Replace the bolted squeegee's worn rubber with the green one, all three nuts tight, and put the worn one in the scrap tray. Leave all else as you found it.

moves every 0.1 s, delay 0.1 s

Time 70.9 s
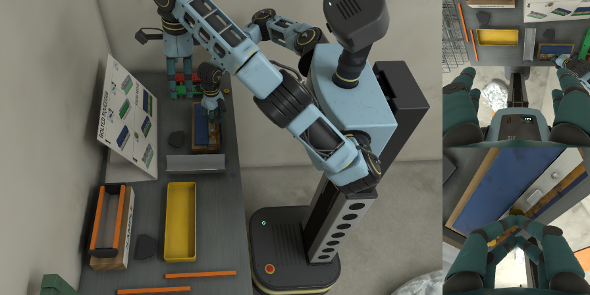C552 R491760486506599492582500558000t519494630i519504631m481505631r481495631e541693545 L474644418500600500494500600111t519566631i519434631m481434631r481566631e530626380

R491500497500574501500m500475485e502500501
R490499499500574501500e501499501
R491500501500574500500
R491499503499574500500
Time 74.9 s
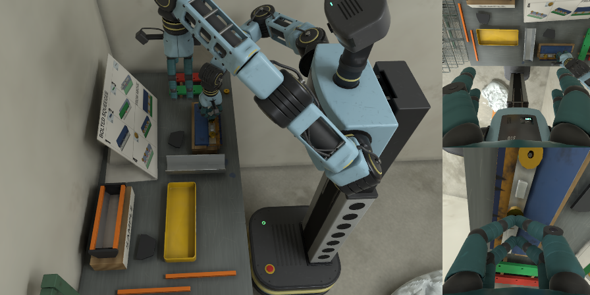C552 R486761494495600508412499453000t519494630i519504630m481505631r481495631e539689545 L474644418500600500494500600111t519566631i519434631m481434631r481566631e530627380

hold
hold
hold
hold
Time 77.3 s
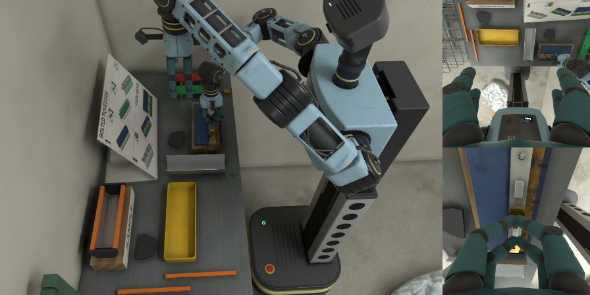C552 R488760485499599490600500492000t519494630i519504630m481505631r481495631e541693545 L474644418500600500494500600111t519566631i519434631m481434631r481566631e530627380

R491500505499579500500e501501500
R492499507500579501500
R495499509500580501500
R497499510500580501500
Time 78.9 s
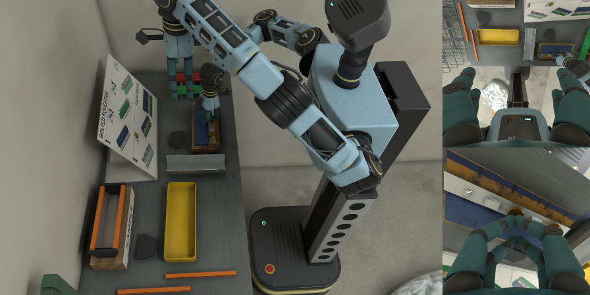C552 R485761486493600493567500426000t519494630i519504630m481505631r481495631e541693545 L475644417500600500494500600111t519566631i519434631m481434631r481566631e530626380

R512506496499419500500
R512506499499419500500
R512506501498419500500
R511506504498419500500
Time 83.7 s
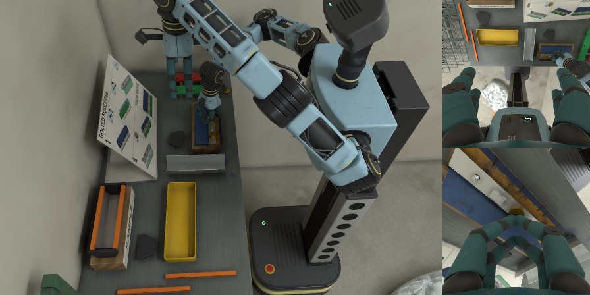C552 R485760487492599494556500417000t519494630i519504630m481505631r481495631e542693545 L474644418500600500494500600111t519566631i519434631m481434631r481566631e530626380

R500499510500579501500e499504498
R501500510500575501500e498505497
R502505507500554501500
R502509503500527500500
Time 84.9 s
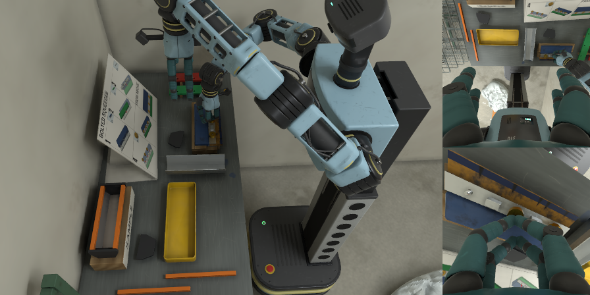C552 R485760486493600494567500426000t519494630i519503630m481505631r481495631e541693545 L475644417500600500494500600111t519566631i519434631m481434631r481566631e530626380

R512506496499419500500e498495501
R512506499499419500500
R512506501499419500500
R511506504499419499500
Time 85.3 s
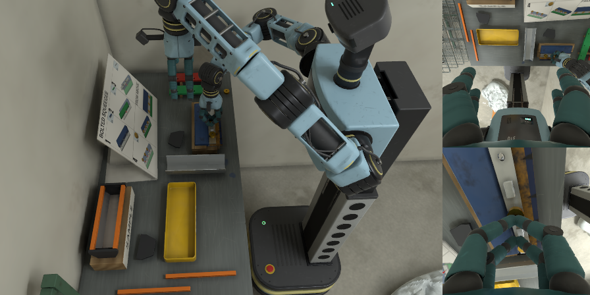C552 R489760485501600491600500507000t519494630i519504630m481505631r481495631e540692545 L475644417500600500494500600111t519566631i519434631m481434631r481566631e530626380

R510506506499419499500
R509506508499419499500
R506506510499419499500
R504506511499419498500
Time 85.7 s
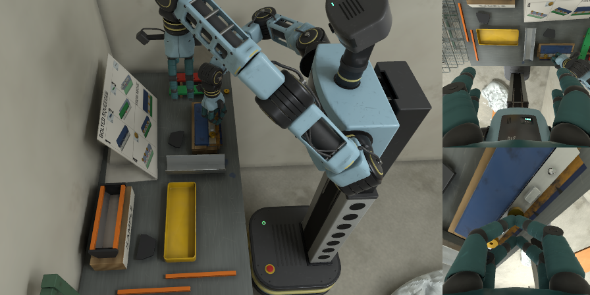C552 R493760487507600496557499582000t519494630i519504630m481505631r481495631e539691545 L475644417500600500494500600111t519566631i519434631m481434631r481566631e530627380

R501506511499419498500
R499506511499419498500
R496506510500419498500
R494506509500419498500e495496498
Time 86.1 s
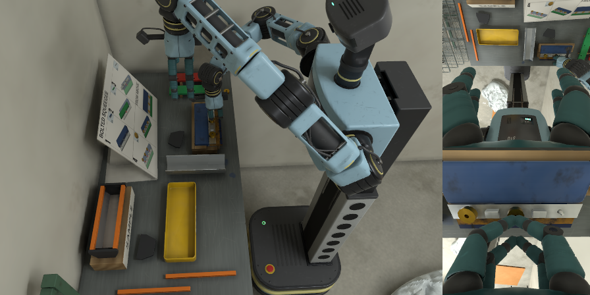C552 R493760491508600503471499596000t519494630i519504630m481505631r481495631e539690545 L475644418500600500494500600111t519566631i519434631m481434631r481566631e530627380

R492506507501419498500
R490506505501419498500
R490506502501419498500
R490506500501419498500
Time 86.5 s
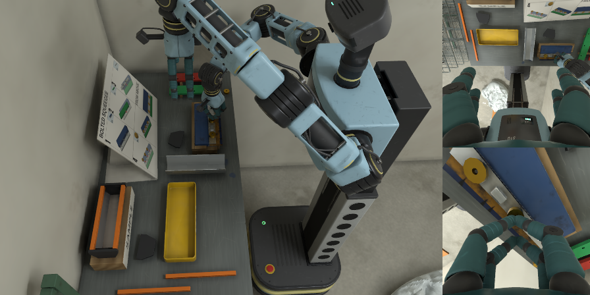C552 R490760494502600509407499537000t519494629i519504630m481505631r481495631e538689545 L475644418500600500494500600111t519566631i519434631m481434631r481566631e530626380

R490506497501419499500
R491506496502423499500
R494506496502444500500
R498506497502468500500
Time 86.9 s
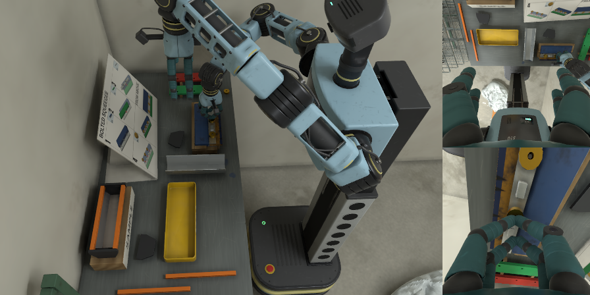C552 R486760493495600508412499452000t519494629i519504630m481505631r481495631e538688545 L474644418500600500494500600111t519566631i519434631m481434631r481566631e530626380

hold
R501507499
hold
hold
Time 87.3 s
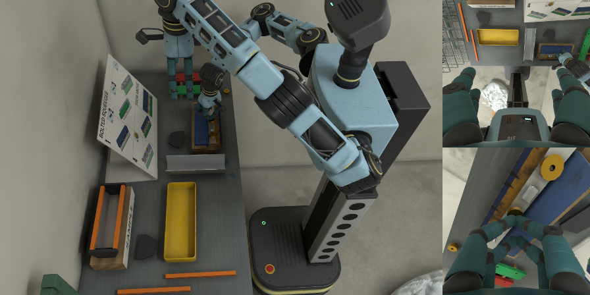C552 R486760493493599508422499438000t519494630i519504630m481505631r481495631e538688545 L475644417500600500494500600111t519566631i519434631m481434631r481566631e530626380

R503500501501512500500t499512494i500481489m500479487r500522487
R505494501503526501500t499499499i500497497m500495495r500505495
R508492501506543502500t500485501i500515501m500514499r500486499
R509491500509554503500t500481501i500522501m500520500r500479500
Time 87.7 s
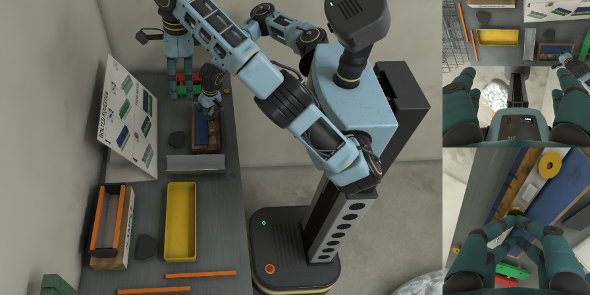C552 R486760494495599510413500451000t518492630i519505630m481506630r481494631e538688545 L474645418500600500494500600111t519566631i519434631m481434631r481566631e530626380

R511493498511562502500e483505488
R510495497511565501500
R509497496509567500500
R508499495506569499500
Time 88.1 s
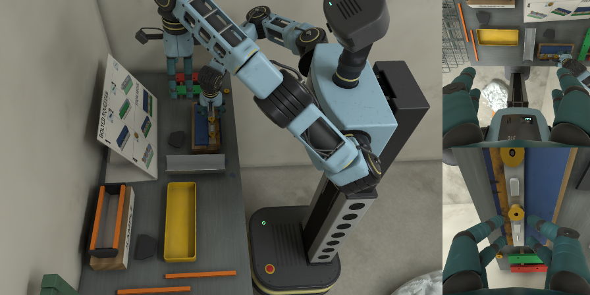C552 R490758494505598521402501518034t519474631i519525631m481525631r481475631e533690541 L474644418500600500494500600111t519566631i519434631m481434631r481566631e530626380

R508500495503570499500
R508500494501570500500
R507500492501570500500
R505500491500570500500
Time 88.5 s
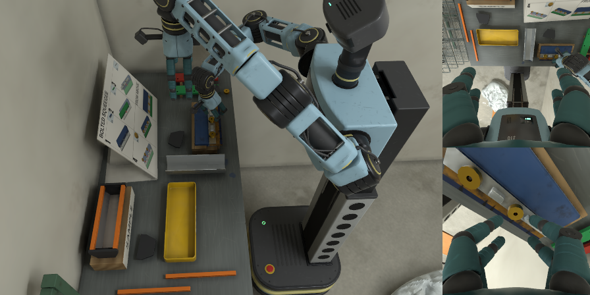C552 R492758492521597514443500582036t519474631i519526631m481526631r481474631e532692540 L474644418500600500494500600111t519566631i519434631m481434631r481566631e530626380

R503500491500571500500
R501500491500571500500
R499500491500571500500
R498500491500571500500e516494512
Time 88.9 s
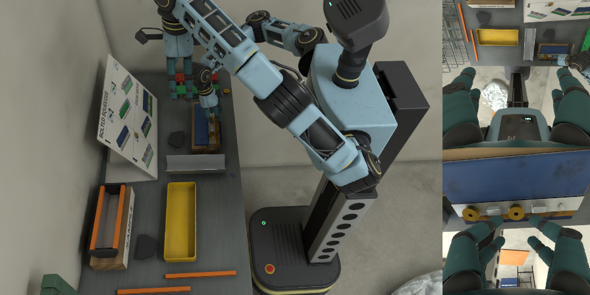C552 R493758489525597495520500598036t519474631i519526631m481526631r481474631e536692542 L474644418500600500494500600111t519566631i519434631m481434631r481566631e530626380

R496500492500570501500
R496500493500570501500
R494500495500571501500
R493500496500571500500
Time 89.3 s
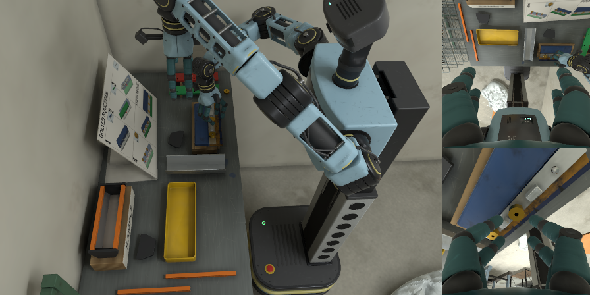C552 R491758486514597479584500554036t519474631i519526631m481526631r481474631e542690547 L474644418500600500494500600111t519566631i519434631m481434631r481566631e530626380

R493500498499571500500
R493500499499570500500
R494500501499569501500
R494500502500567501500
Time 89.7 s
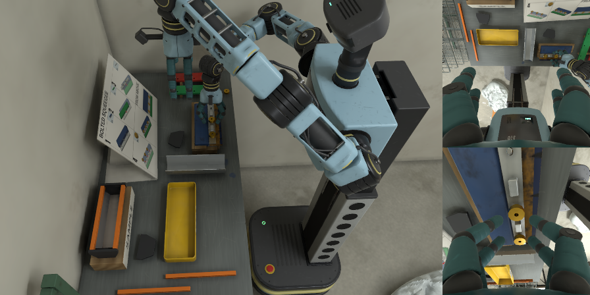C552 R488758486494597475597500477036t519474631i519526631m481526631r481474631e547688549 L474644418500600500494500600111t519566631i519434631m481434631r481566631e530626380

R495501502500556501500
R497503502500543500500
R498509501499526500500
R500514500
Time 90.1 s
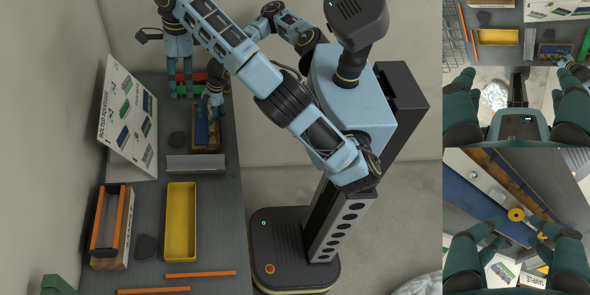C552 R486759487481597483566500425036t519474631i519526631m481526631r481474631e548689549 L474644418500600500494500600111t519566631i519434631m481434631r481566631e530626380

R501512500
hold
hold
R501500499
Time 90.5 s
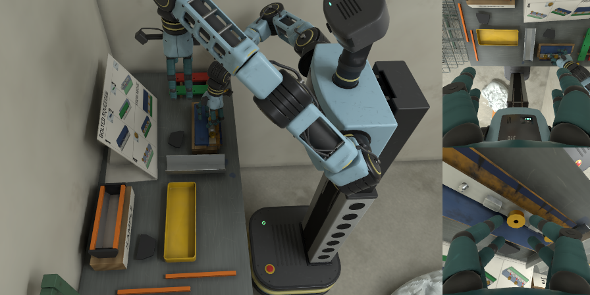C552 R485763487480597484561500421036t519474631i519526631m481526631r481474631e548690549 L474644418500600500494500600111t519566631i519434631m481434631r481566631e530626380

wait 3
Rt500505500i500495500m500495500r500506500
Rt500511500i500489500m500489500r500511500
R502499498t500502500i500498500m500498500r500502500
Rt500505499i500492498m500491498r500509498
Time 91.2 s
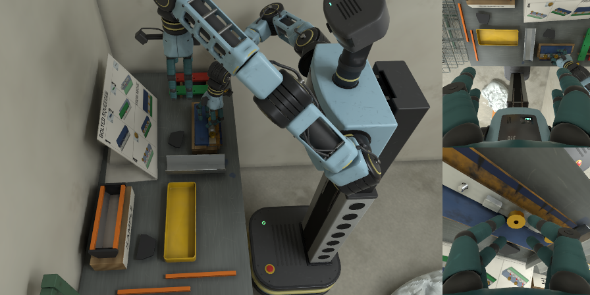C552 R485763487480597484561500421024t519480631i519520631m481520631r481480631e548690549 L474644418500600500494500600111t519566631i519434631m481434631r481566631e530626380

Rt500508497i500486495m500486495r500514495
Rt500513496i500481493m500481493r500519493
Rm500487494
Rt500514495i500482493m500491496r500509496
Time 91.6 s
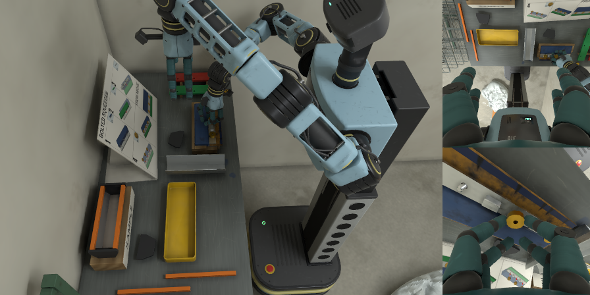C552 R486763487480597484561500421020t519481630i519517630m481507626r481494627e548690549 L474644418500600500494500600111t519566631i519434631m481434631r481566631e530626380

R502499499501497500500
R503499497501477500500
R506499496500455500500
R508499495500437500500e494498498
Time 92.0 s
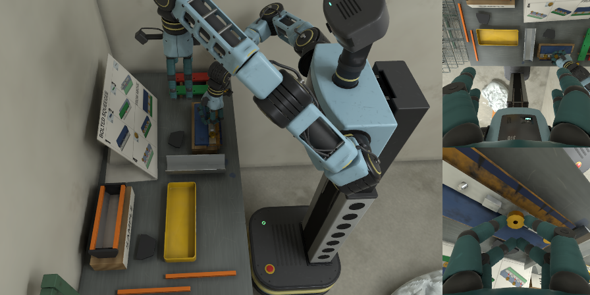C552 R486763486482597482570500429019t519481630i519517630m481506626r481494627e548690549 L474644418500600500494500600111t519566631i519434631m481434631r481566631e530626380

R509499496500430500500e490499496
R509499498500428500500
R510499499500427500500
R509499501500427500500
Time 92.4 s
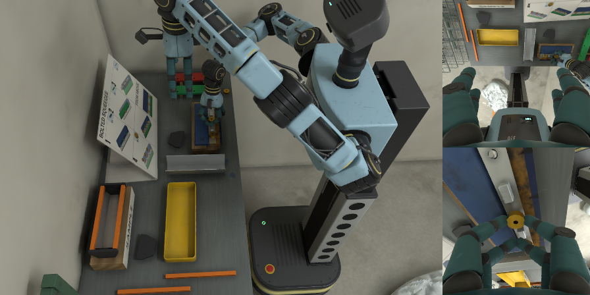C552 R489763485499597475600500498019t519482630i519517630m481506626r481494627e545690548 L474644418500600500494500600111t519566631i519434631m481434631r481566631e530626380

R509499503500426500500
R508499504500426499500
R507499505500426499500
R505499506500427499500
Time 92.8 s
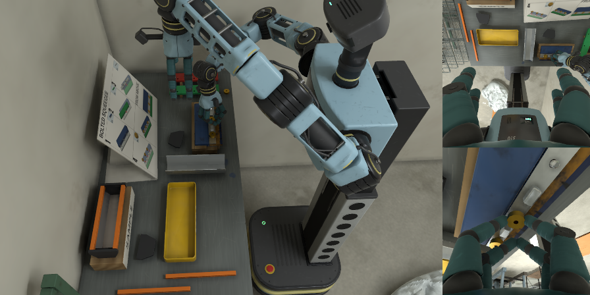C552 R492763487519597482569500573019t519482630i519517630m481506626r481494627e538693544 L474644418500600500494500600111t519566631i519434631m481434631r481566631e530626380

R504499507500427500500
R502499508500427500500t500511496e483499489
R500499508500427500500
R498499507500427500500
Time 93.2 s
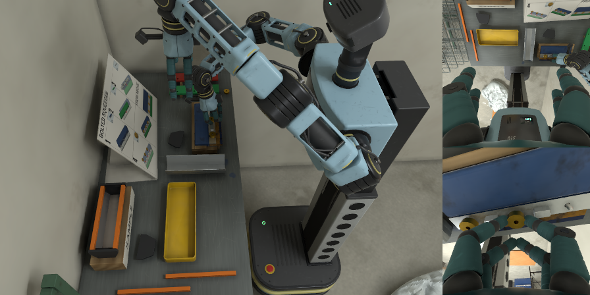C552 R493763490526597502493500600019t519482630i519518630m481506626r481494627e533693540 L474644418500600500494500600111t519566631i519434631m481434631r481566631e530626380

R497499507500427500500
R495499505500426500500
R494499504501426500500
R493499502501427500500
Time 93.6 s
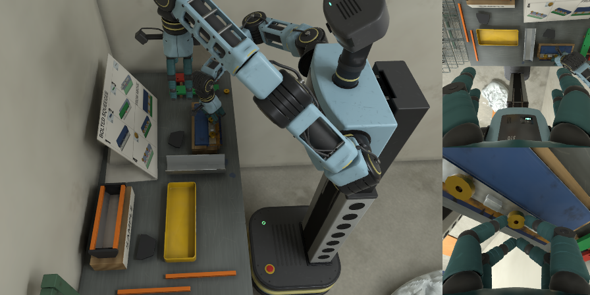C552 R491763493516597520421500562019t519482630i519518630m481506626r481494627e531692539 L474644418500600500494500600111t519566631i519434631m481434631r481566631e530626380

R493499501501427500500
R492499499500427500500
R493499497500427499500
R493499495500427499500
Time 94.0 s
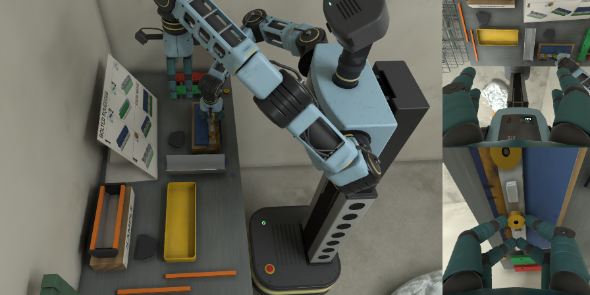C552 R488763493495597525401500484019t519482630i519518630m481506626r481494627e533690541 L474644418500600500494500600111t519566631i519434631m481434631r481566631e530626380

R494499494500431500500
R497499495500450500500
R499499497500472500500
hold
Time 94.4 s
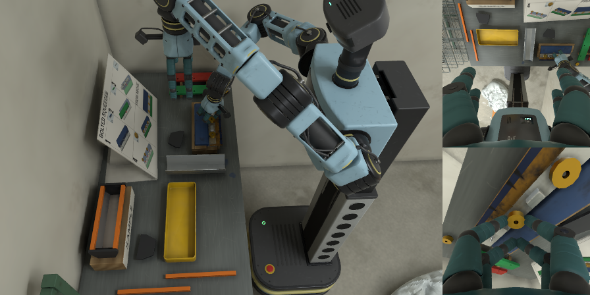C552 R486763492480597516435500424019t519482630i519518630m481506626r481494627e537688544 L474644418500600500494500600111t519566631i519434631m481434631r481566631e530626380

hold
hold
hold
R501498499
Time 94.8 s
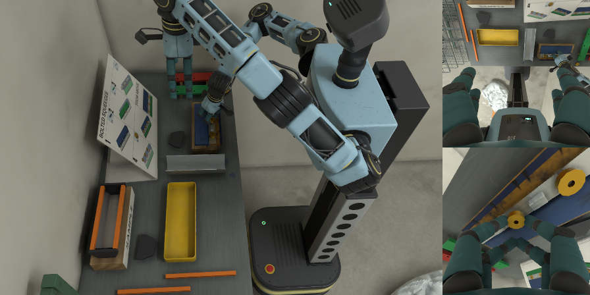C552 R485763492480597516439500420019t519482630i519518630m481506626r481494627e537687545 L474644418500600500494500600111t519566631i519434631m481434631r481566631e530626380

R501496499
R501495499
R501494499
R501494499
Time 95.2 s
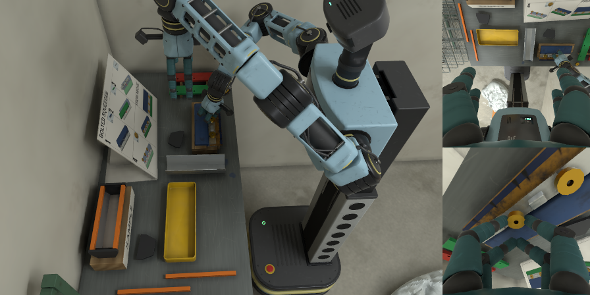C552 R485762492480597515439500421019t519482630i519518630m481506626r481494627e538687545 L474644418500600500494500600111t519566631i519434631m481434631r481566631e530626380

R501494499
R501494499i500481492
hold
hold
